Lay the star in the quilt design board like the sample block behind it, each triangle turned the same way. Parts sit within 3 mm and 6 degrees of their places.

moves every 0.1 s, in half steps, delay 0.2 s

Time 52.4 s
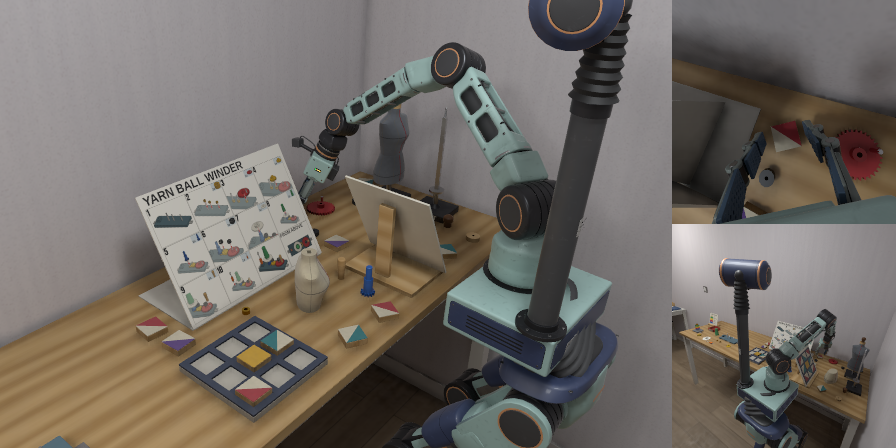C528 R475694630458591505512500599066e564583583

hold
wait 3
R500508500500502500493
R498516498
R498524498
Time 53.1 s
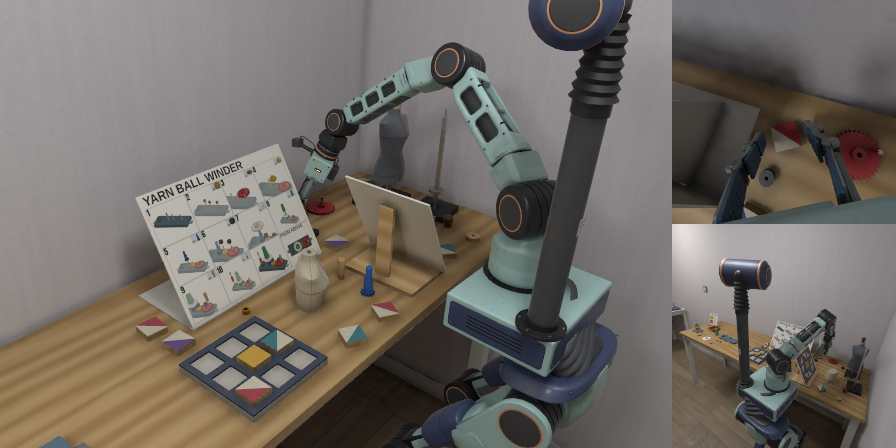C528 R475695630458591506513500599066e564583583

R500524500500502500500
R502520502
R500514500500500500479
hold
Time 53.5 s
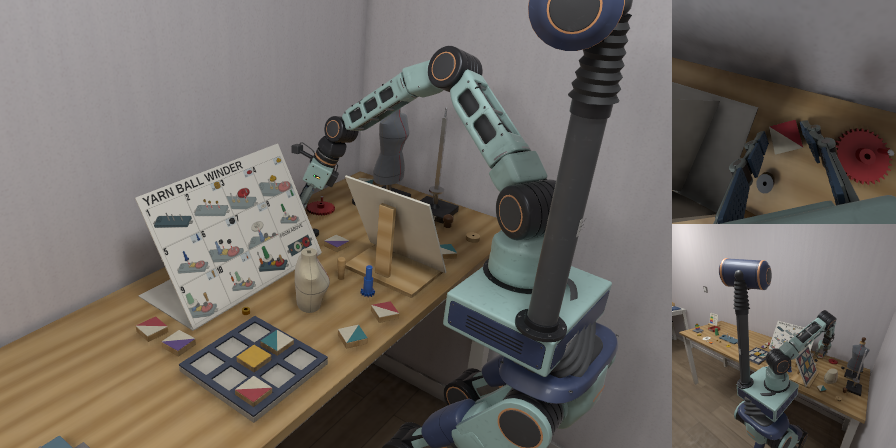C528 R475699629458591506514500599059e563586584

R500500500
hold
hold
R500486500500500500490
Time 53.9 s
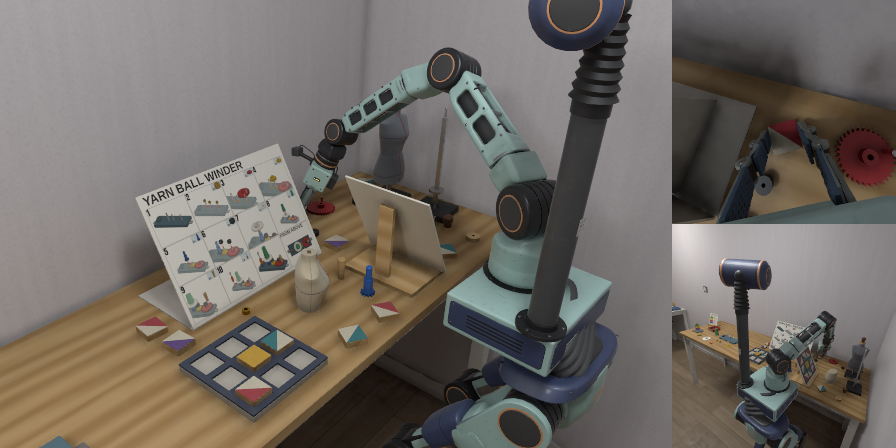C528 R475700629458591506513500599047e563586584

R500470500500498500500
R500448500500492500500
R500430500500484500500
R500410498498480500500
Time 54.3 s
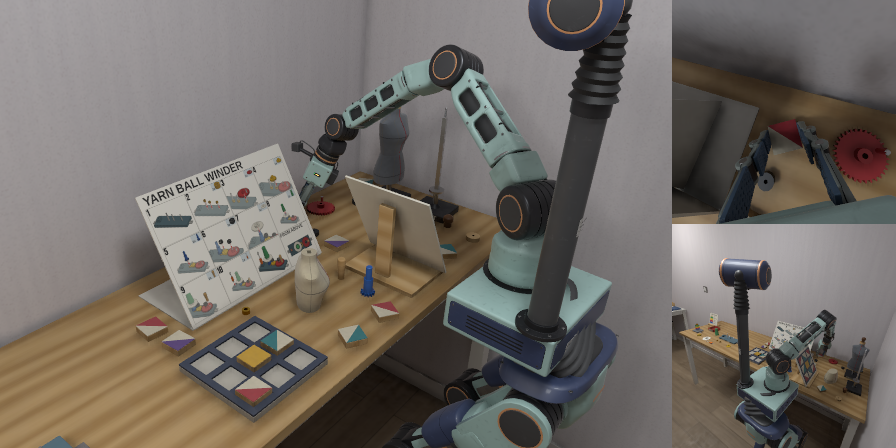C528 R475692629458591504509499600047e564583583

R500400498498478500500
R500392498500476500500
R502394498500476502500
R501390496500476502500
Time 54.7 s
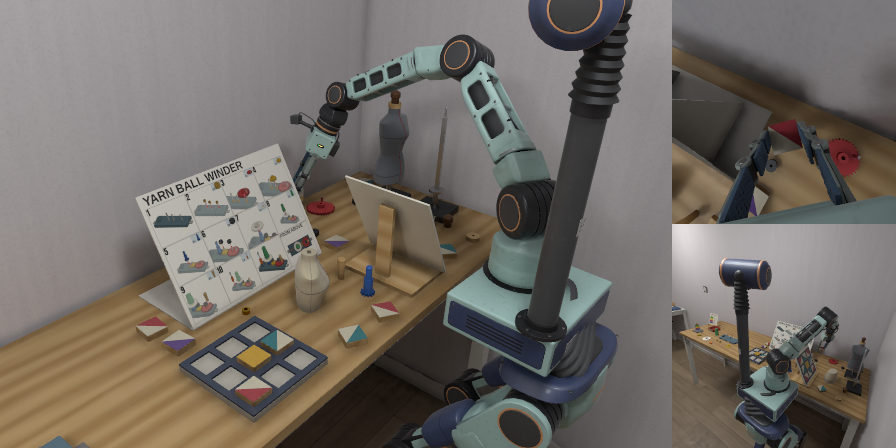C528 R475673629458591498494500600047e569578580

R501394492498478500500
R500396488498480500500
R500396484500480500500
R502400474500480500500
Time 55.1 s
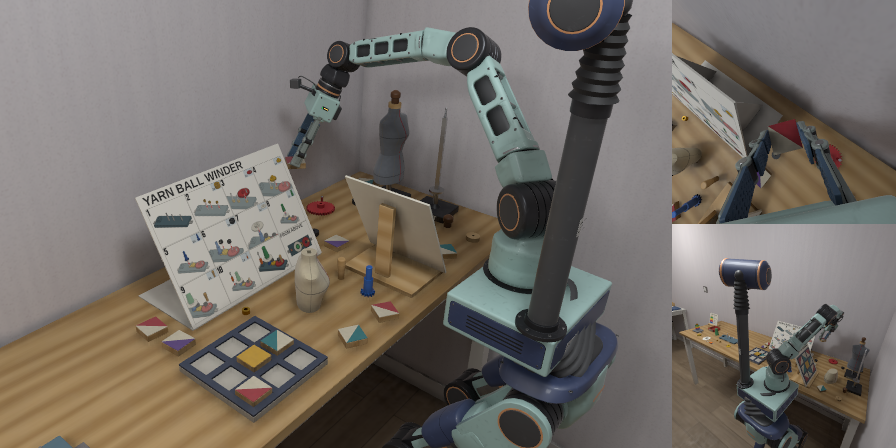C528 R475646627459590489476500597047e571574578

R502410460500482500500
R500432441498484502500
R498452427498486502500
R496474411500486500500
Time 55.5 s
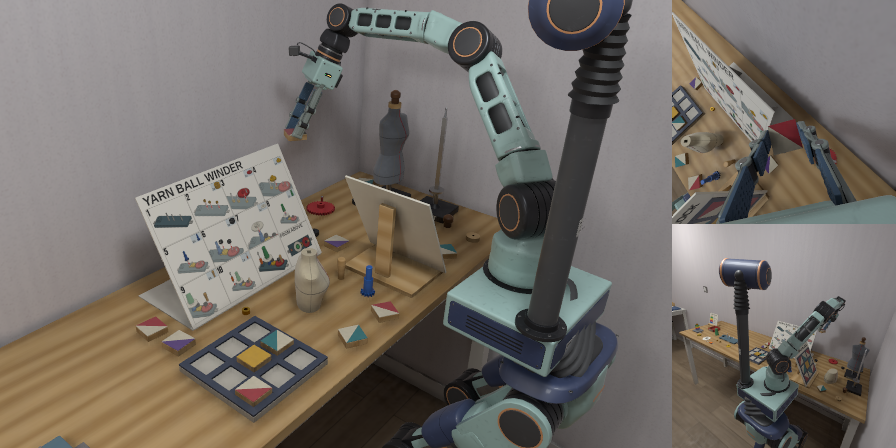C528 R475628616460590484463500593047e571569573

R494490396500484500500
R494504394498486500500e521466465
R492512394498486500500e517472468
R492520396498486500500
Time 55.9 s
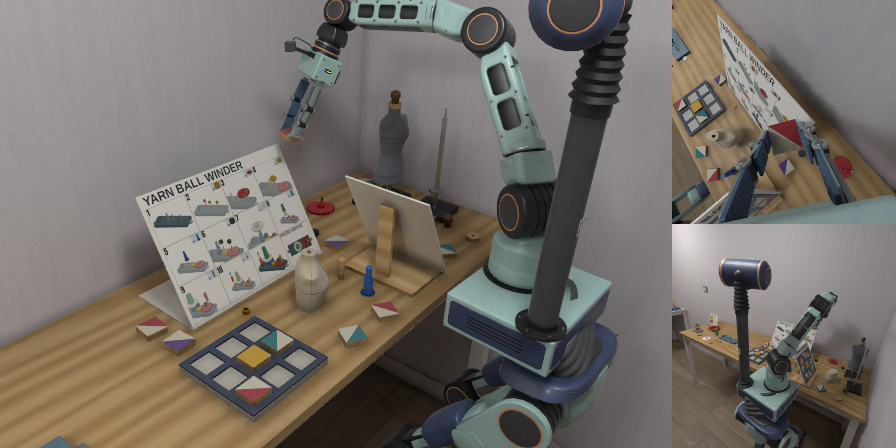C528 R474626594461590480454500589047e575560564

R490524396498486500500
R488528393500486500500
R488530395500488500500
R486532397498488500500
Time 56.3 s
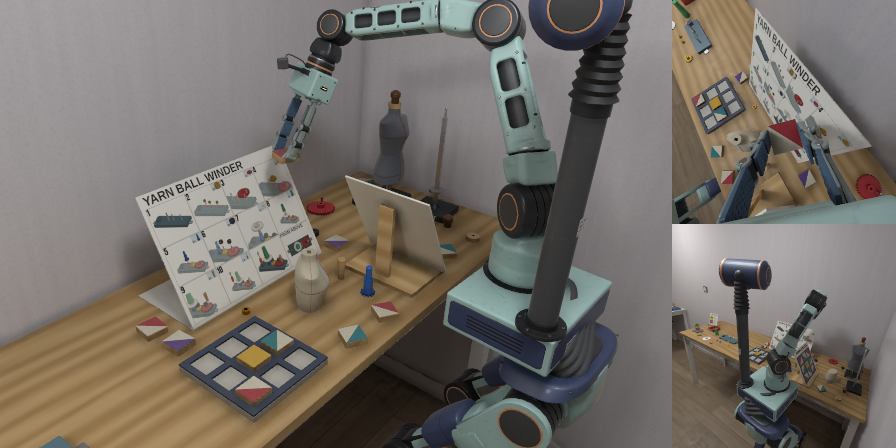C528 R471632571464590476445500583047e577555556

R485534401498488500500
R483538401500490500500
R482540399500490500500
R481540404500490500500
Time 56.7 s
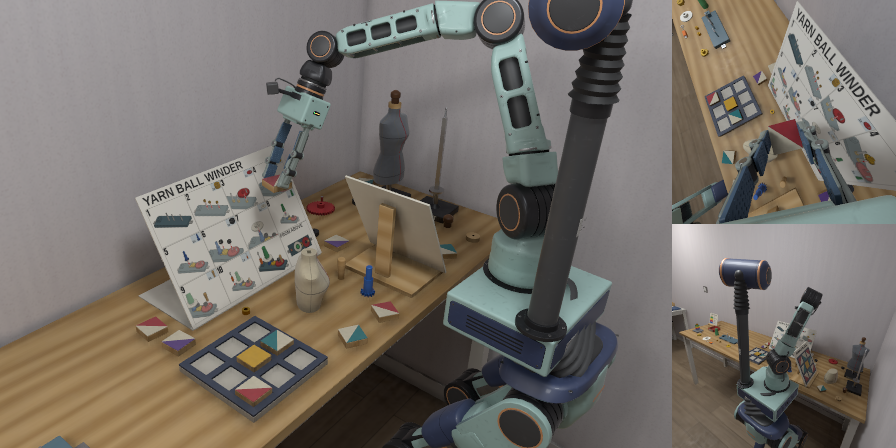C528 R468639551466590473439501579047e574553551

R479542406498490500500
R476544408498492500500
R472548407500492502500
R470548409500492502500
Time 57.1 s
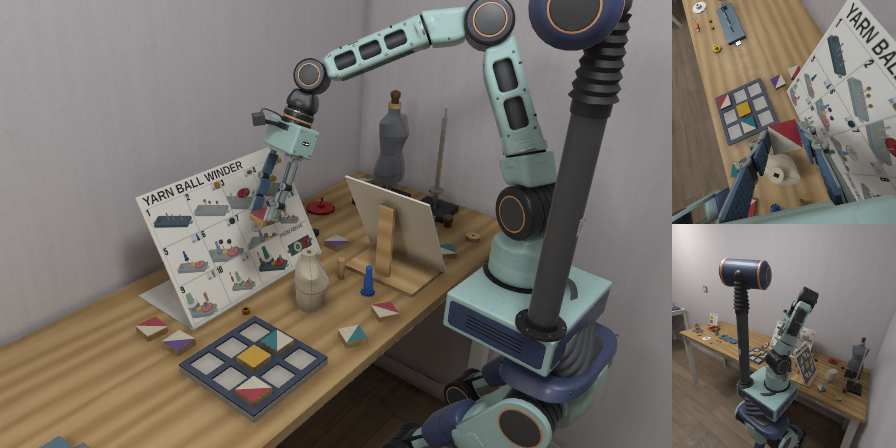C528 R463649530469590470433501574047e567555549

R470550411500492500500
R468554413500492500500
R463554416500494502500
R461556416500494502500
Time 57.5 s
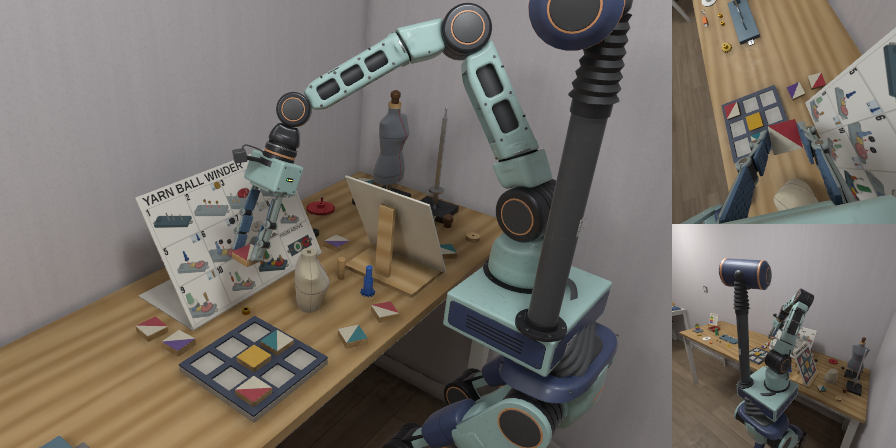C528 R455660511470590468428501570047e554559547

R462558422500494502500
R461562428498494502500
R461568430498494500500
R466564443
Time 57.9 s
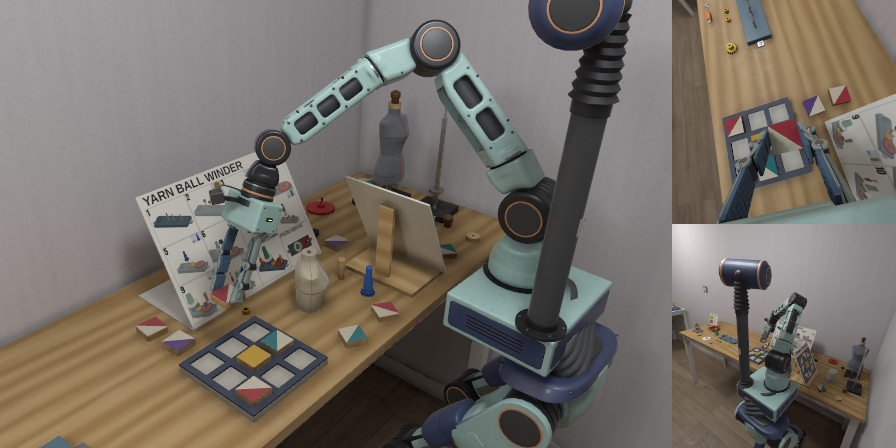C528 R447674493472590466425501566047e538568542

R474558456500498502500
R482550471
R488540484500498502500
R495526493
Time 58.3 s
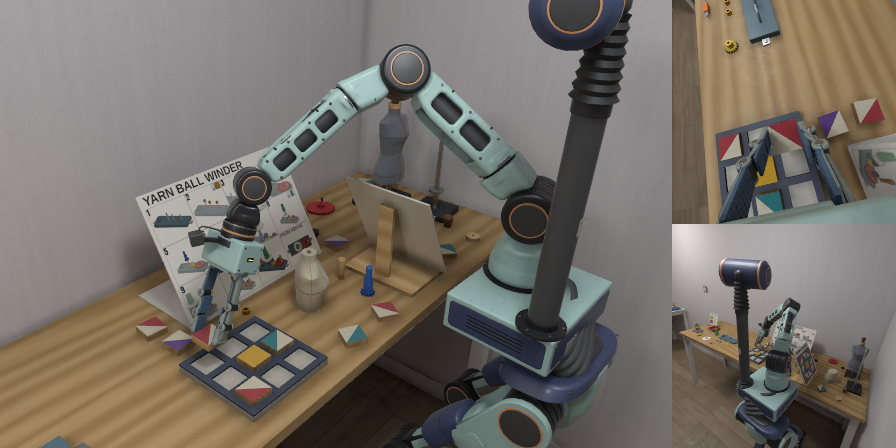C528 R440687483472590465423501564047e527577537

R498514498
R500506500
hold
hold
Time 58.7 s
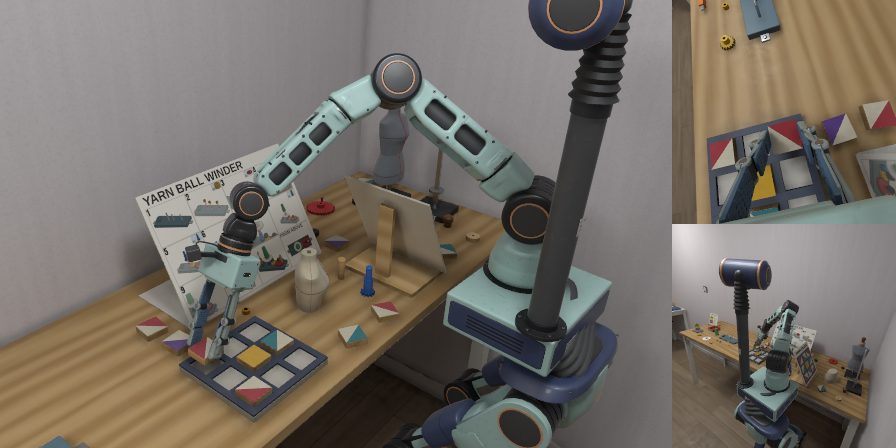C528 R440691482472590465423501564047e525580536

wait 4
R500506500502500498500
R500514500
R500516500504500499500
R500516502
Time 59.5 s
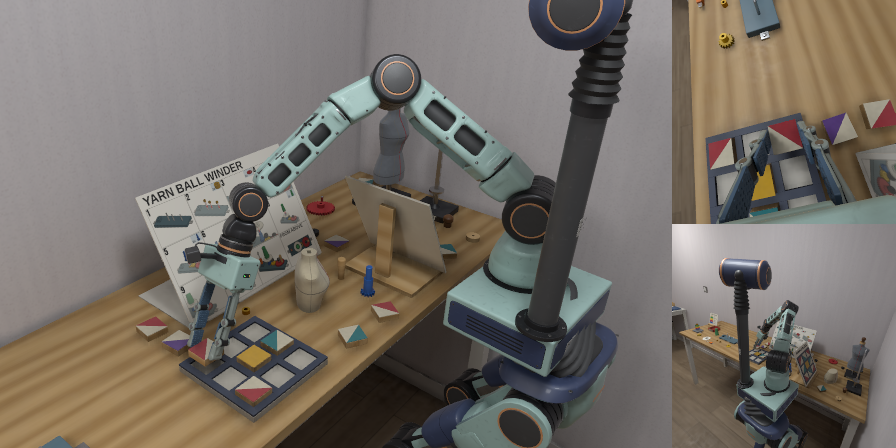C528 R440692482473590466423501564047e524580536

R500514498
R500512500
R502510500
R500508500
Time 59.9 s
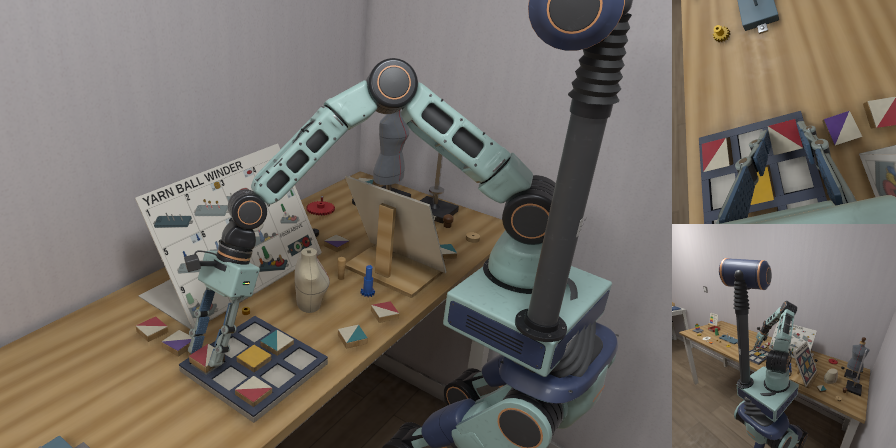C528 R440696482473591467423500564047e523581534

R500506500
R500504500
hold
hold
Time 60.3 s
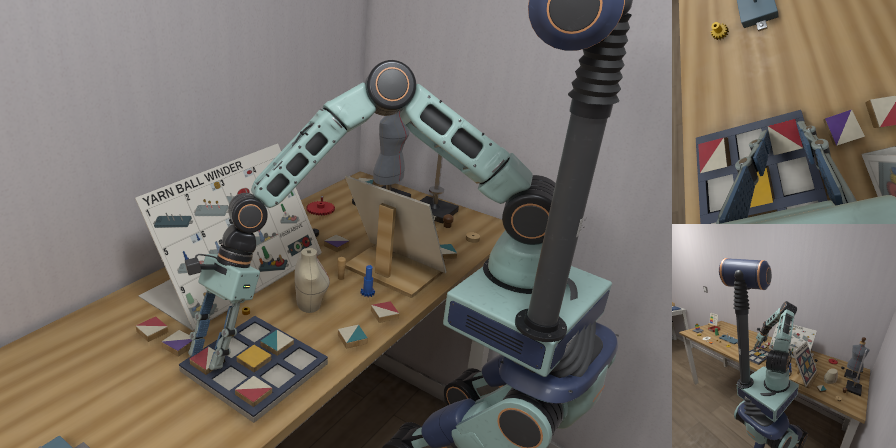C528 R440697482473591467423500564047e523582534

R500502500500500500510
hold
hold
hold
hold
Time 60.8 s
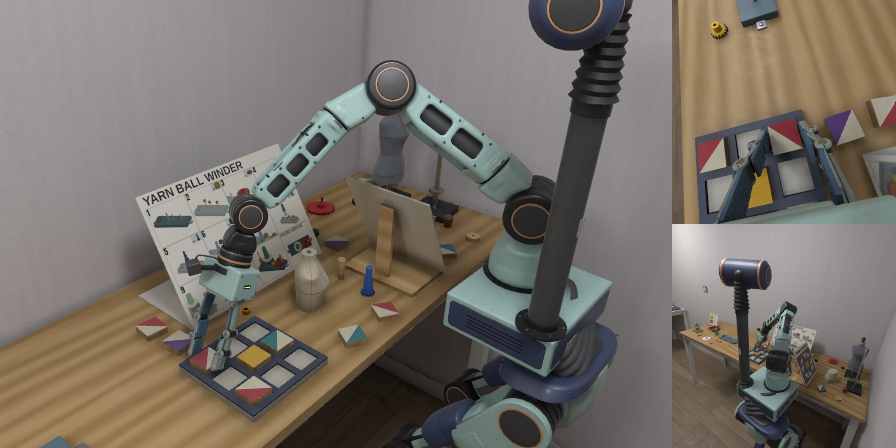C528 R440697482473591467423500564057e523582534

hold
R500488500
R499474504
R504458517500506500500
R508446531500514500509
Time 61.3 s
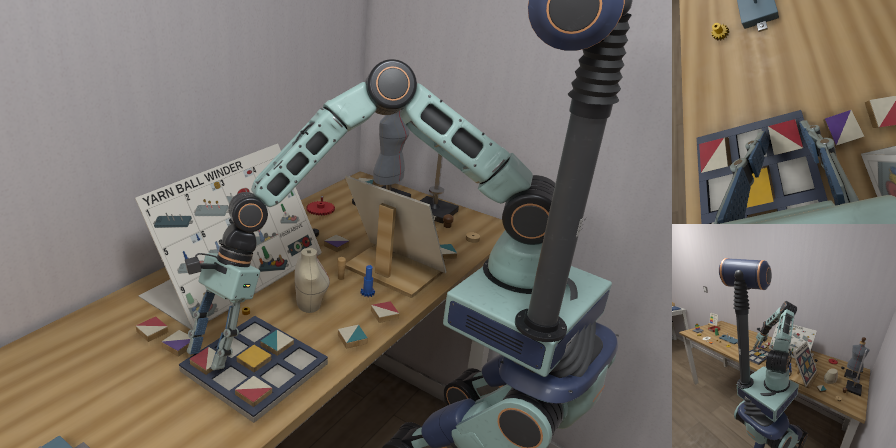C528 R440694482473591467423500564057e524581535

R513436550500522500500
R515432569500528500500
R517436579500530502500
R519438583500532502500
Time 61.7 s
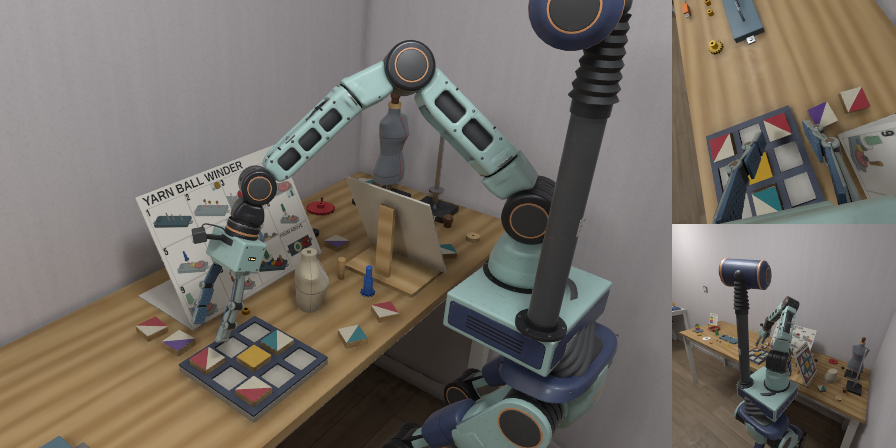C528 R442681493468590472434500575066e534569536

R520440586500532500500
R520442586502532500500
R519446585502530500500
R520444590500532500500
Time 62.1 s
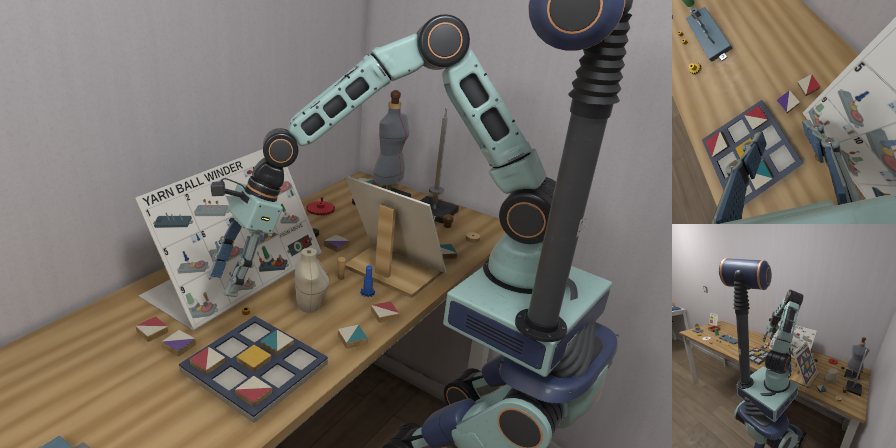C528 R448666514460590483457498590066e548559536

R521446594500532500500
R522448592502532500500
R522450592502532500500
R522452592502532500500
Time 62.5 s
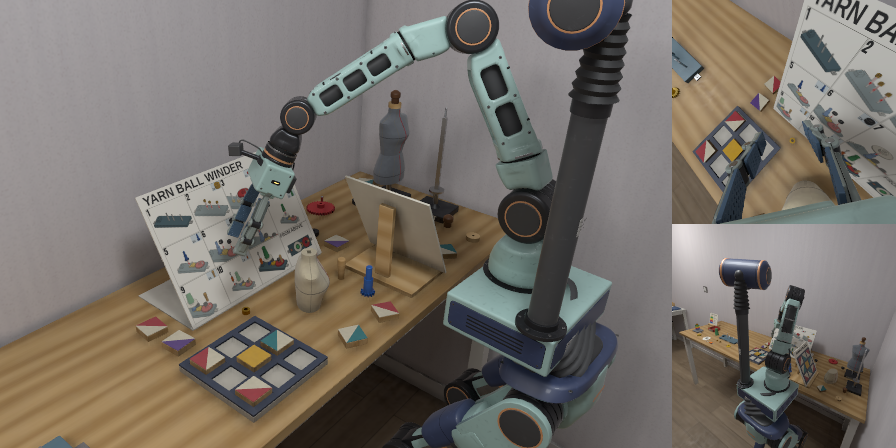C528 R453654534456590493480498598066e560552534

R521452594502532500500
R522454592502530502500
R524456592502530500500
R523456594502532500500
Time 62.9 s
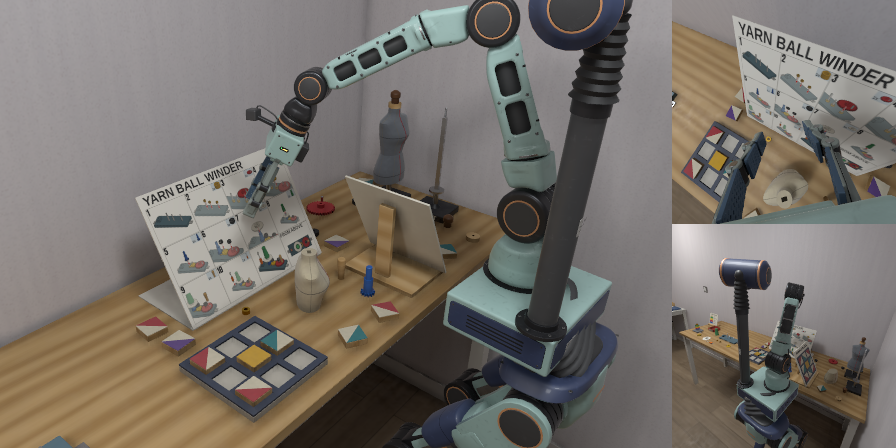C528 R458645552455589503501497600066e568548532

R523458596502532500500
R525462596502532500500
R525464600502532500500
R526468601502532500500
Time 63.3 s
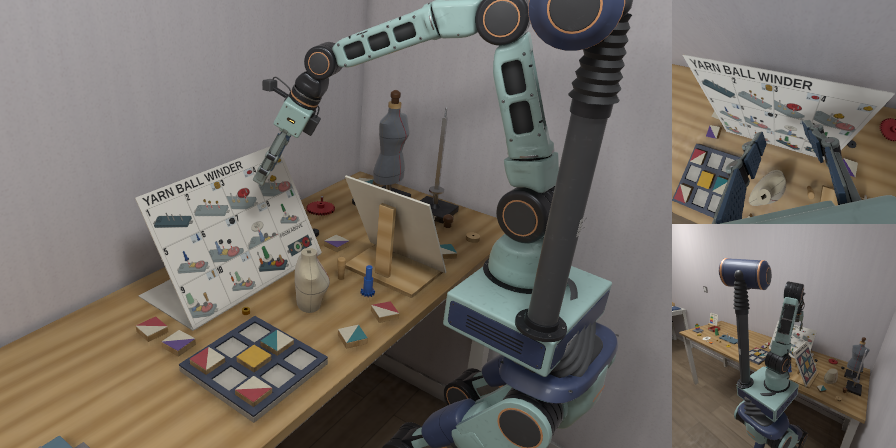C528 R464634575457589516528496596066e571547531

R526472601502532500500
R526474601504530501500
R528480601504530501500
R531486599502532500500
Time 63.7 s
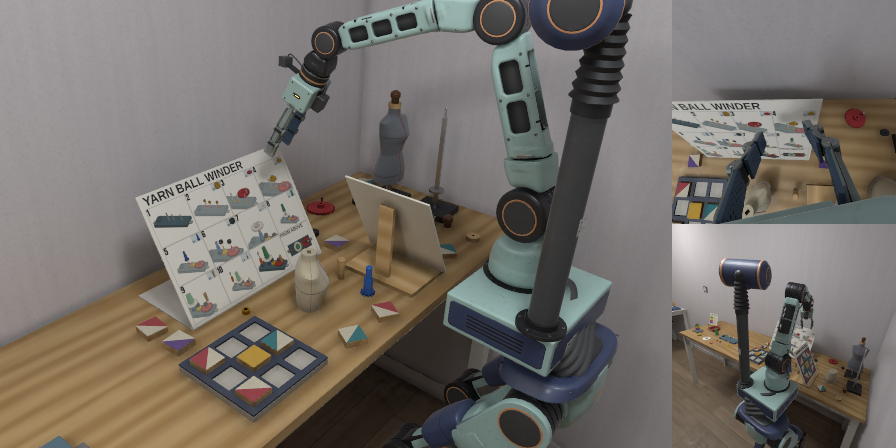C528 R470628598462588527550495586066e571548534

R531494599502532500500
R532500601504530501500
R535510598502530500500
R537518598502532500500
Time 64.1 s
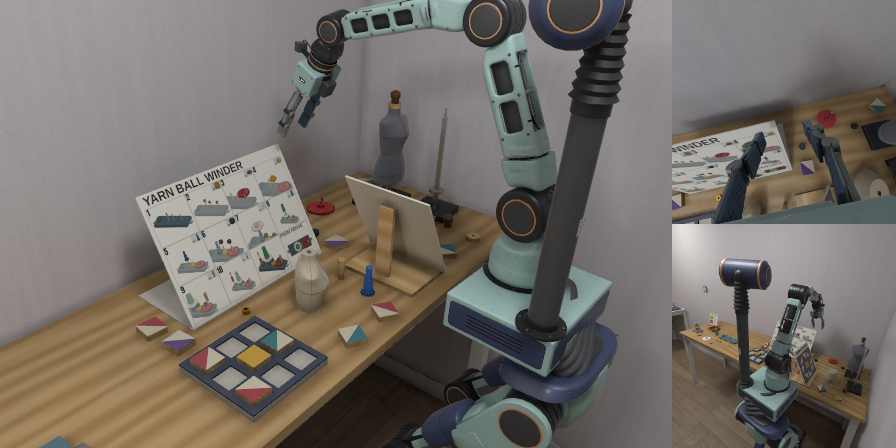C528 R477627617468588535567495574066e568551540

R539528598504532501500e483520538
R538534592504530501500
R542540589502530500500
R543548585502530500500
